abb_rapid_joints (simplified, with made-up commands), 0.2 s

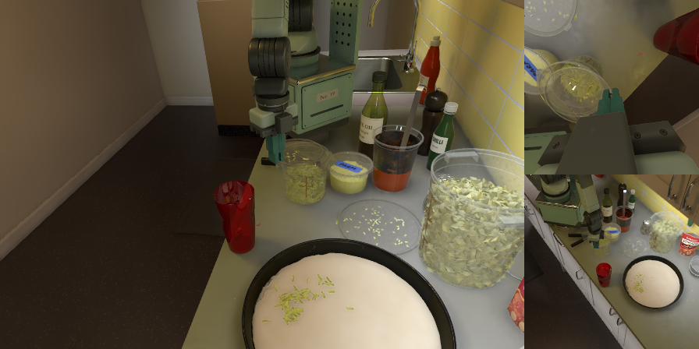R joints -50 37 -1 123 2 20 -47, 257 268 1045, 0 0 -100, 100 7 0, 4. Camera 590 837 1443, -38 -74 -56, -86 50 -8
MoveAbsJ [-50.2,36.8,-1.2,123.5,2.2,19.7,-46.7], v10, fine, tool0;
g_MoveTo 3.9;

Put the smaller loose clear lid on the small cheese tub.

MoveAbsJ [-50.2,36.9,-1.2,123.5,2.2,19.6,-46.7], v10, fine, tool0;
g_MoveTo 14.9;
